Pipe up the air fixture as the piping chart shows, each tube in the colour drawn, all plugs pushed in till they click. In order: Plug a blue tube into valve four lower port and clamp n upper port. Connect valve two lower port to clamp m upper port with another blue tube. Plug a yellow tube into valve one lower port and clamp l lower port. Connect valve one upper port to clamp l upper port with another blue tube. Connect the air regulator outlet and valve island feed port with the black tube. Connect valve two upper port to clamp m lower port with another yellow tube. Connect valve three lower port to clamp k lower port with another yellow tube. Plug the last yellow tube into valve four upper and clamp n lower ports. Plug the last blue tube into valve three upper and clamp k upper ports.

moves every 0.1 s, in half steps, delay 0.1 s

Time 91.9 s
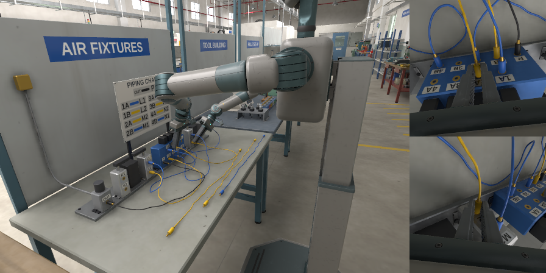C520 R473641611440569459467432435013e590557639 L448627563472595514453499412013e460529476

hold
hold
R504496495500500500510 L504498495502500501510
R504496495500500500507
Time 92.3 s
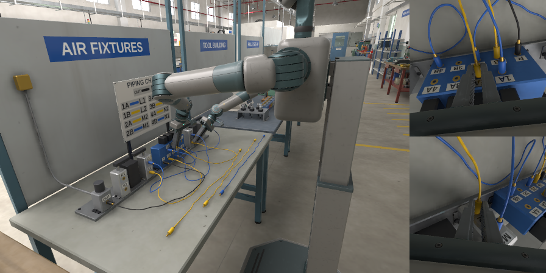C520 R473641610439568460466432435013e591556640 L448627563472595515452500412013e460528475

hold
hold
R503496500 L501496498
R514482508 L506480495
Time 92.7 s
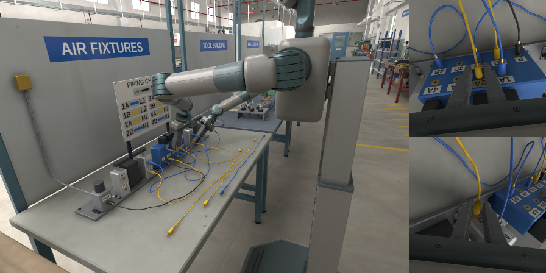C520 R474640610439568460466432435020e592556640 L449627563471594515452500412023e460528475

R531464518 L512460487500498500503
R552440531 L516450457500490500500
R569424538500502500505 L519452427500480500500
R578424532501508496500 L514464396500470500500
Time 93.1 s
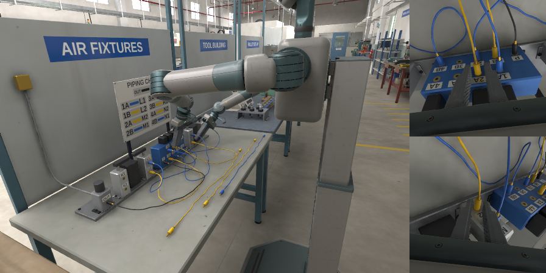C520 R478636613439568460466432435020e597553642 L450622561471595515454500411026e458525472

R577434517503518490500 L510478381500464500500
R566454499503524485500 L507490383498462499500
R554470487505528484500 L505496392498466499500e488492439
R548482478503530482500 L504500396498466499500
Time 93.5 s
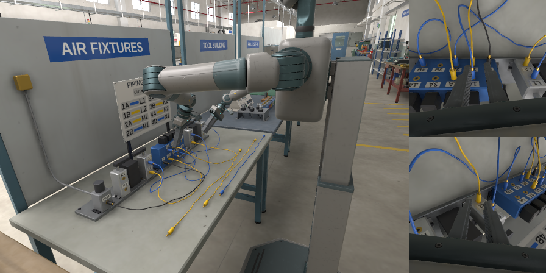C520 R491624618439572467457435437025e610540647 L452617542468594509472500404026e454521459

R549488477504534481500e525488503 L506500390498466499500
R555492476505536479500 L508502382500462500500
R558496475507538480500 L508504374500460500500
R555496476507540480500 L508506372499458502500
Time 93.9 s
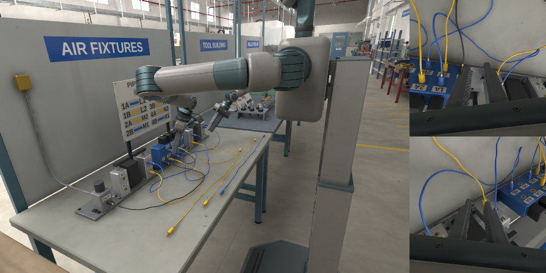C520 R500622614442579481439442446025e615536648 L452617523467594502493500400026e452520446

R558504475507542480500 L509510370497460500500
R557508477507542478500 L508510372497460500500e504506414
R559510477507540478500 L508508372498458499500e508502409
R559508477507540478500 L508508372500458500500
